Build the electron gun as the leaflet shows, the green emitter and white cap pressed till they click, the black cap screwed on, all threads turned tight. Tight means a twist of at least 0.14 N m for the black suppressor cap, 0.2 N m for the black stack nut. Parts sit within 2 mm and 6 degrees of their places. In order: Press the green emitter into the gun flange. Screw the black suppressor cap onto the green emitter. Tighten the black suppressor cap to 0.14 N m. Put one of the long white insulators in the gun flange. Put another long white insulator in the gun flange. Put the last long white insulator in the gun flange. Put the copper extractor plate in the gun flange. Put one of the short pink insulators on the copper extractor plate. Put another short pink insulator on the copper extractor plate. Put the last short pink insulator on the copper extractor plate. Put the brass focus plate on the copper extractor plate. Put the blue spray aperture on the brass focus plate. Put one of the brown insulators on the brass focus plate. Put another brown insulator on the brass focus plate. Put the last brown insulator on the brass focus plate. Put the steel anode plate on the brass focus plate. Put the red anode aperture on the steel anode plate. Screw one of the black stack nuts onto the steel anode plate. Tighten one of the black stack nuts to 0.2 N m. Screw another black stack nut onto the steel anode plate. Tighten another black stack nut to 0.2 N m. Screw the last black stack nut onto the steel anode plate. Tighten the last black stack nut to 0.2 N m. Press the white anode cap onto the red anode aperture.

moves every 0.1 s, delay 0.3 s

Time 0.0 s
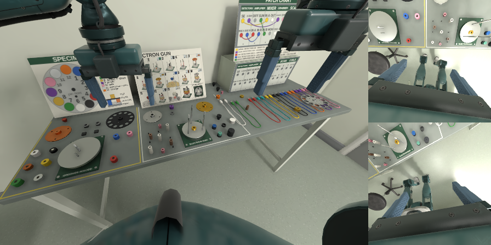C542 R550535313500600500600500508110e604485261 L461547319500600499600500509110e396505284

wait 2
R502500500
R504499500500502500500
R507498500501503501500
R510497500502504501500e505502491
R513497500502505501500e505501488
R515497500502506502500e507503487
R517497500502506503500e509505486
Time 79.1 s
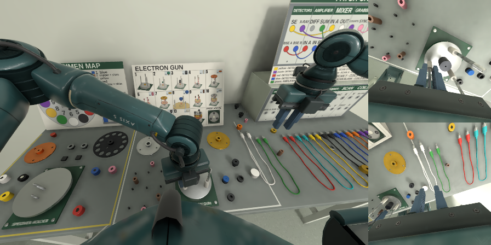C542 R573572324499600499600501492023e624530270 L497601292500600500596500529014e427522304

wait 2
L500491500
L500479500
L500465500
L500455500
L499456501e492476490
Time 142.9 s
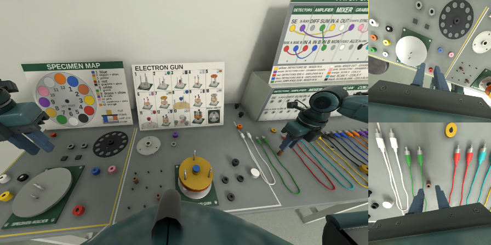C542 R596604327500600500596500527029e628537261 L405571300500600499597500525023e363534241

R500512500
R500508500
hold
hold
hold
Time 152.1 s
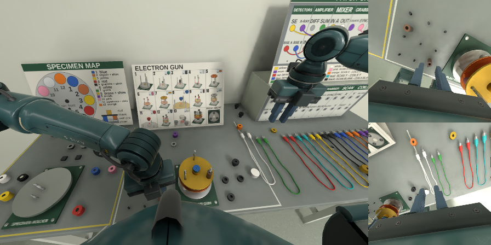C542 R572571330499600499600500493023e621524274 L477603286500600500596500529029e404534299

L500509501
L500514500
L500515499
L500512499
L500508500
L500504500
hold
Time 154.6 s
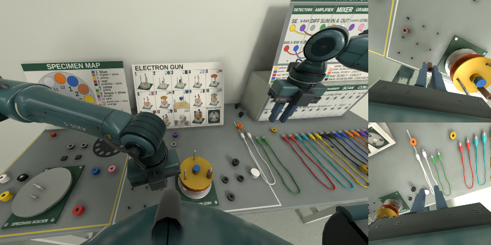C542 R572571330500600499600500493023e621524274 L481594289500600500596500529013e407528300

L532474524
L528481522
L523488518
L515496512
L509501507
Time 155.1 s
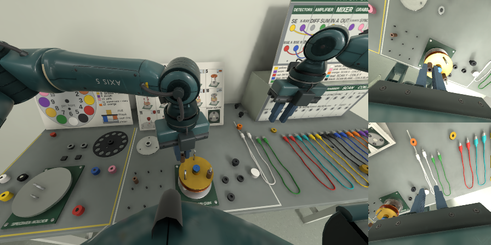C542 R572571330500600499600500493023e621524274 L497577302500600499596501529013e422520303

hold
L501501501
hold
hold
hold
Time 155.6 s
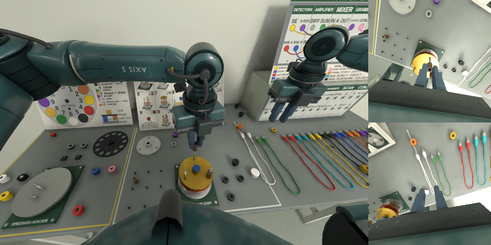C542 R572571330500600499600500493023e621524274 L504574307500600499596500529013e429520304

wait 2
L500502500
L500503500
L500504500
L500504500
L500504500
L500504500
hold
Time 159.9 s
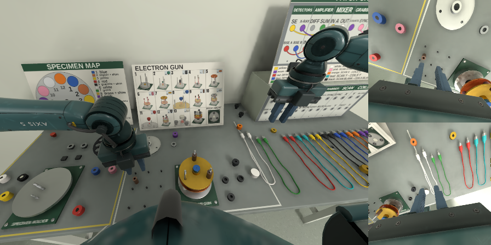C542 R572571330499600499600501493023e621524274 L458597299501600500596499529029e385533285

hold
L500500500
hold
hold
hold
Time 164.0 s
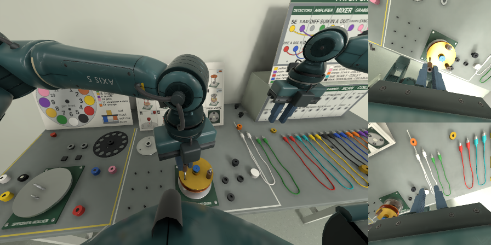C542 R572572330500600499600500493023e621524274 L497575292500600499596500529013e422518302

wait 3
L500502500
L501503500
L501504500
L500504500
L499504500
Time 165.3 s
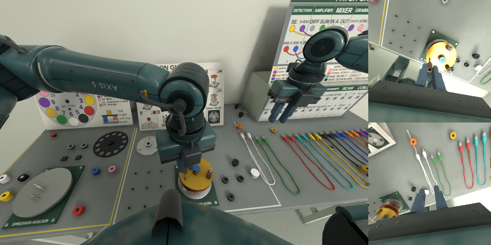C542 R572572330499600499600500493023e621524274 L497577292500600499595500530013e423519303

hold
L500509500
L500518500
L500523500
L500523500
L500517499
L500510500500501500510
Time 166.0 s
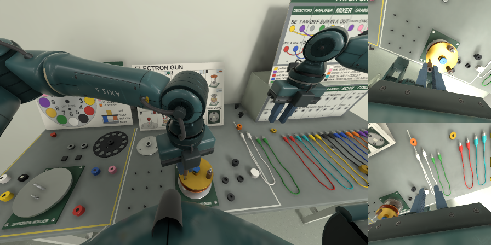C542 R572572330499600499600500493023e621524274 L497581292500600499595500530013e423521303

L500504500
L500501500500500500500
L500500500
hold
hold
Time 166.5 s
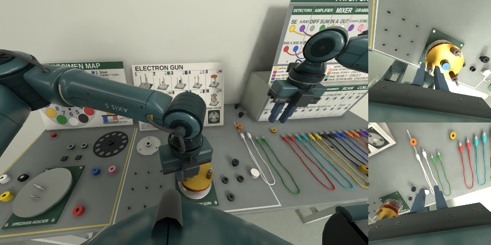C542 R572572330499600499600500493023e621524274 L497589292500600499596501529023e424526304

L500492500e500491498
L500484500e499488497
L500479500
L498479502
L492484510500498500500
L485490519500497500504
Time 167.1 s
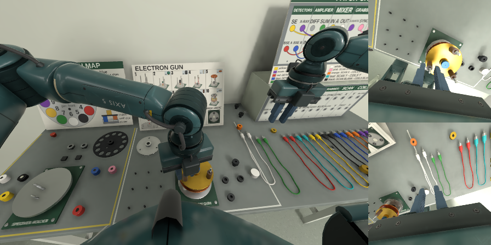C542 R572571330499600499600500493023e621524274 L497585292500600499596500529023e423523304

L476498529500496500500
L470505536500495500500
L467511539500494500500
L467514539500495500505
L467516538500495501500
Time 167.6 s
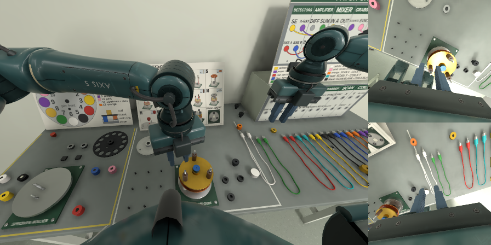C542 R572571330499600499600501493023e621524274 L491578299500600499595500533027e416521301

L468517538500495501500
L469520537500494500500e484510493
L470522536501494500504
L471525534501495500500
L474528531500495500500
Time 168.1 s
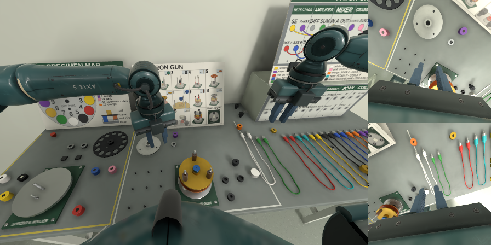C542 R572571330499600499600501493023e621524274 L474585319500600498591501542032e402528297

L480528524500496500500
L487525516501497500500
L493519509501497501500
L497513504
L500506501
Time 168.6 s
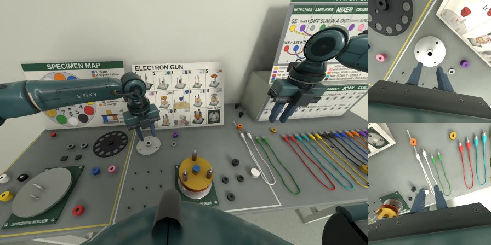C542 R572571330499600499600500493023e621524274 L460599336501600498586500550036e398535295

hold
L500500500
hold
hold
hold
hold
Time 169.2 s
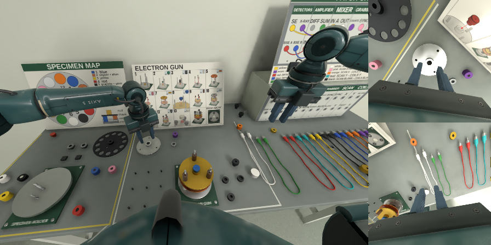C542 R572571330499600499600500493023e621524274 L458605339500600499585500553036e398538295

L500506500
L499512500
L499517500500501499500
L499517501
L499514500
L500509500
L500505500
hold
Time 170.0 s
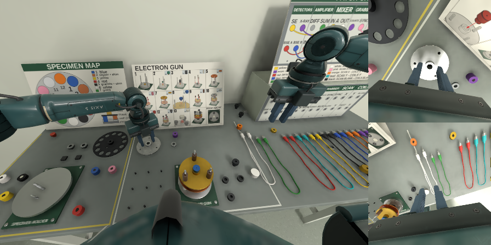C542 R572571330499600499600500493023e621524274 L457611339501600499585500552036e398541295

hold
L501500500500500500464
hold
L500500500
hold
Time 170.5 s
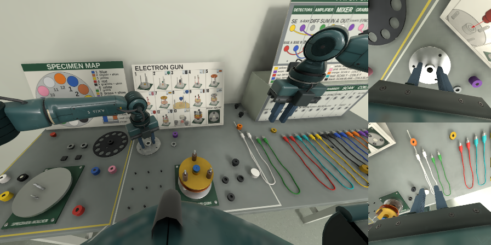C542 R572571330499600499600500493023e621524274 L457614339501600499585500552036e398542295

hold
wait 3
L501491499
L503481497
L511468492500501500500
L519459485
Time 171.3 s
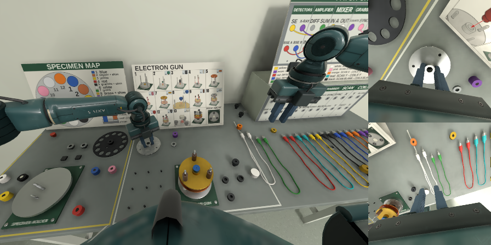C542 R572571330499600499600500493023e621524274 L458614339501600499585500552023e398542296

L526457479e509475504
L529460475500501500500
L532465472
L534468471500501500500
L535470470
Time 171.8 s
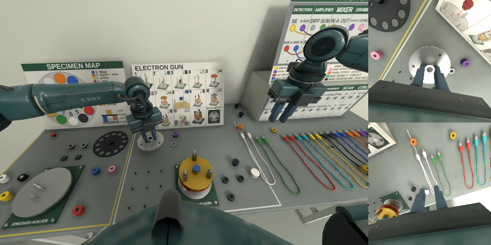C542 R572571330500600499600500493023e621524274 L465598333501600499586500551023e399534296

L536472469500501500500
L537475468
L538478467499501500500
L539482467499502500500
L538487468
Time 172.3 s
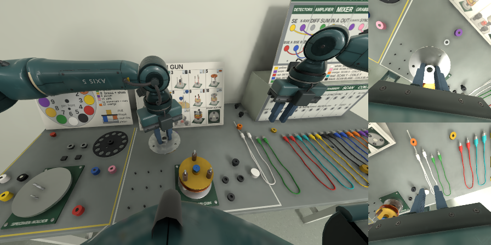C542 R572571330500600499600500493023e621524274 L482581317500600500587500549023e409524300

L532496472e530490504
L524505479500501499500
L513510488
L505510495
L501506499
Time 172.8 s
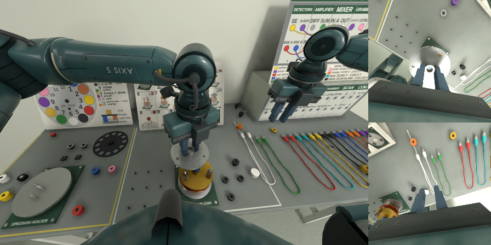C542 R572571330500600499600500493023e621524274 L502573301499600499588501548023e427518303

hold
hold
hold
hold
hold
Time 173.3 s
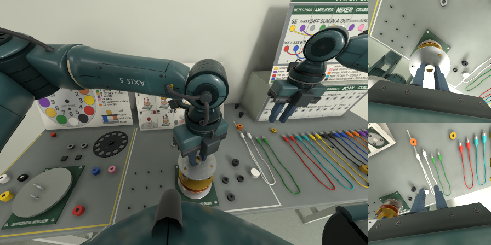C542 R572571330499600499600500493023e621524274 L505578297500600499588500547023e430519304

hold
L500501500
L500503501
L500504500
L500503500
L500503500
L500503500
L500502500
hold
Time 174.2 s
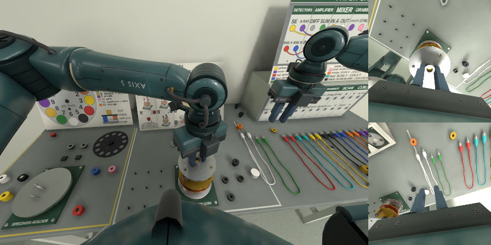C542 R572571330499600499600500493023e621524274 L505579297500600499588500547023e430520304

hold
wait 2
L500505499
L500510499
L500510500
L500507500500500500510
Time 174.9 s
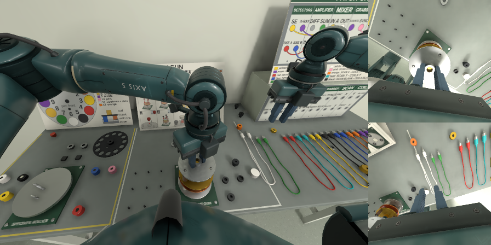C542 R572571330499600499600500493023e621524274 L505581298500600499588500547023e430521304

hold
hold
L500501500
hold
hold
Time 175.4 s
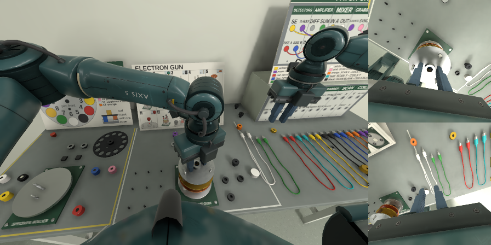C542 R572571330499600499600500493023e621524274 L505585297500600499588500547033e431523305

hold
L500491500
L499483501
L492478503501499500500
L482478506501498501500
L468481511501497501500
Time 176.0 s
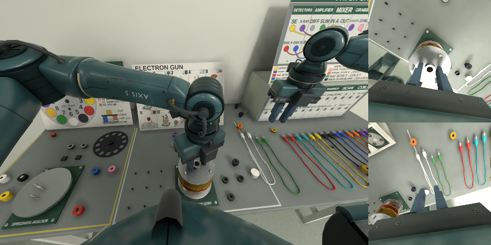C542 R572571330499600499600500493023e621524274 L505584297500600499588501547033e431522305

L457486515501497501500
L450491517501497500500
L448495518501497501500e452501482
L448498518501496501500e454502479
L449499518501496501500
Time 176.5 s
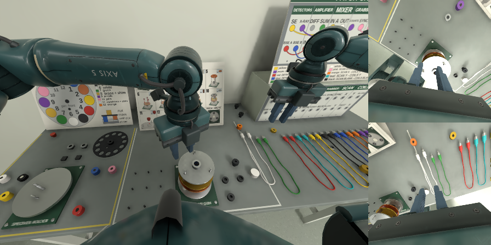C542 R572571330499600499600501493023e621524274 L493573302499600501586500550033e418518301

L448501518501497502500
L447502518502497502500
L447503518502496502500
L448503518501496501500
L449504518501497501500
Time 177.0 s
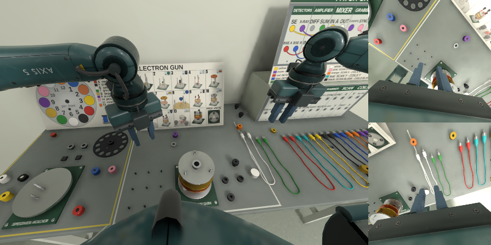C542 R572572330499600499600501493023e621524274 L466572311498600503583500555033e394521290

L448505518502496502500e476507473
L448506518502496502500e480507475
L448506518501497501500e483507477
L448507517501497501500
L448508518502496502500
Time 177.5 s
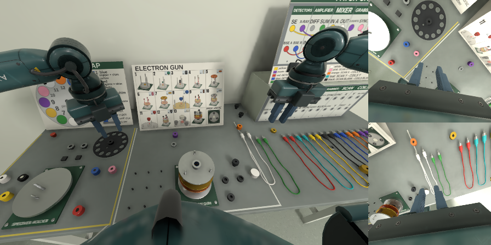C542 R572572330499600499600501493023e621524274 L438574321496600505579500561033e378526275

L448508517502496502500
L449508517501497501500
L449510518501497501500
L449511518501496502500
L449511517502496502500
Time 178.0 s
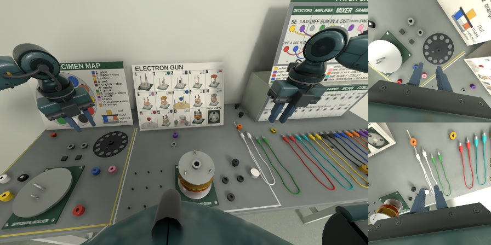C542 R572572330499600499600501493023e621524274 L410578330494600507575499566033e370530265

L449512517502496502500
L449514517502497502500e501501503
L450515517501497502500
L451516518501496502500
L452519517501496501500
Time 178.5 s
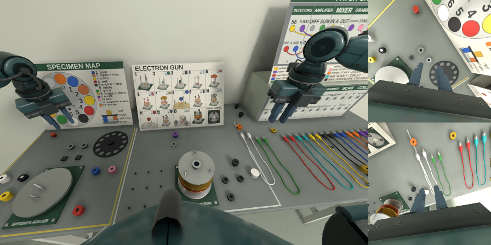C542 R572572330499600499600501493023e621524274 L383584339492599509571499571033e369534261

L454522517502497501500
L457524516502497502500
L466526513
L476526510501498501500
L487520506501498501500
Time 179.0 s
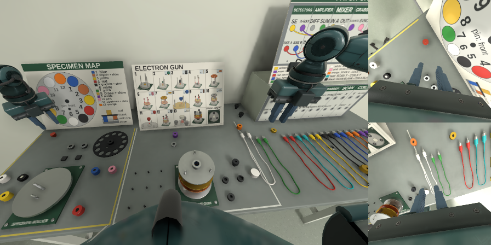C542 R572571330499600499600500493023e621524274 L357593348490599510566499575033e371536268

L495513503
L499507502
hold
L501500501
hold
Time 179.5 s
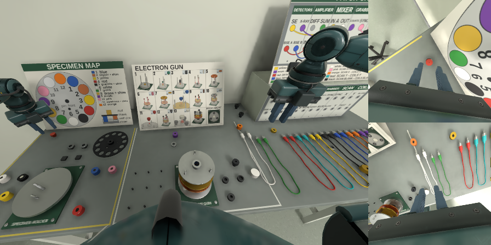C542 R572571330499600499600500493023e621524274 L345605352488599511563499577033e376542275

hold
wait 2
L499504500
L497510501
L496515501
L496516501
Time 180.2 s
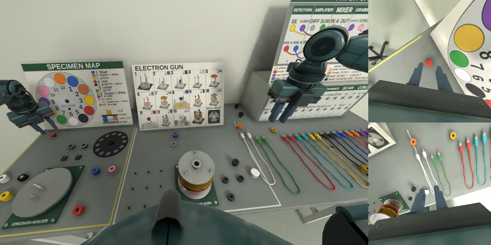C542 R572571330499600499600500493023e621524274 L345605352488599511563499577033e376542275

L497513500
L499509500
hold
L500501500
hold
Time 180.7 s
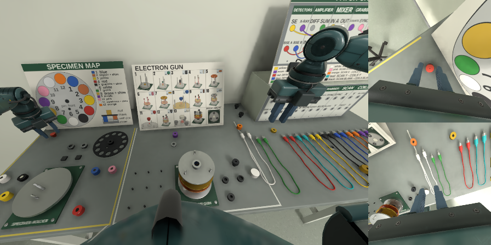C542 R572571330499600499600500493023e621524274 L344612352488599511563499577033e378546277

L500500500501500500467
hold
hold
L500501500
hold
hold
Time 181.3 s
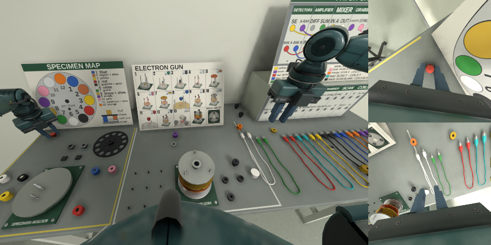C542 R572571330499600499600500493023e621524274 L344613352488599512563499577021e378546277

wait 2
L502492499
L505482498
L515471495
L527467491
L538467487
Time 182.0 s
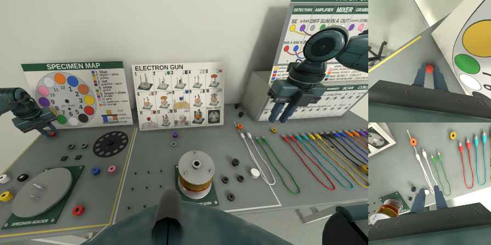C542 R572571330500600499600500493023e621524274 L344611352488599512564499577019e377545276

L545471485
L549475483
L551477483e494488487
L552480483
L553482483
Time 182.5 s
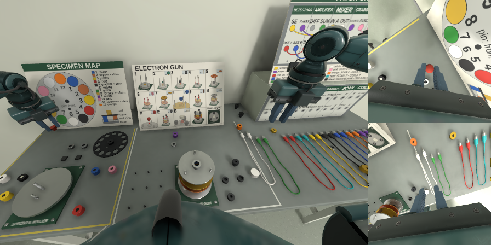C542 R572571330499600499600500493023e621524274 L362595346487598512564499577019e370538265

L553484482
L553485482
L554485482500499500500
L555486483
L555488482e508490514
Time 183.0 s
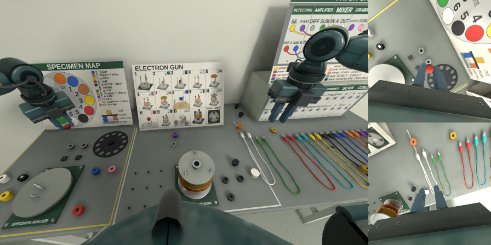C542 R572571330500600499600500493023e621524274 L389585337487598512564499577019e368533261

L554488482499500499500e511489518
L554489482e513488520
L554490482
L555491482
L554492482
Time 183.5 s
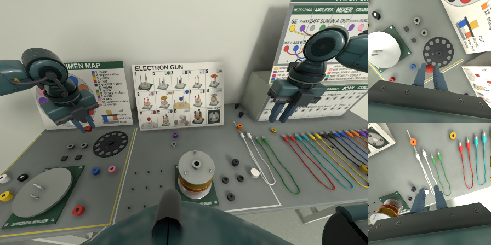C542 R572571330500600499600500493023e621524274 L417578327486598511563500578019e372529266

L554493482
L554493482
L555494481e535485529
L554495481
L554496482
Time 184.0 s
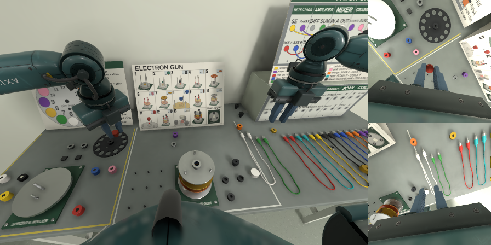C542 R572571330500600499600500493023e621524274 L446574318486598511563500578019e383524281

L554497482
L554498482
L554500482
L554503482e554492514
L552506482
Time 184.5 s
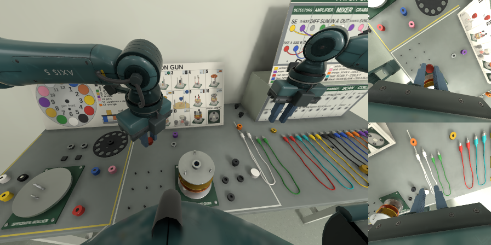C542 R572571330500600499600500493023e621524274 L475571308485598511563501578019e405517296

L545509484
L536512488
L522513493
L511512497
L503507499
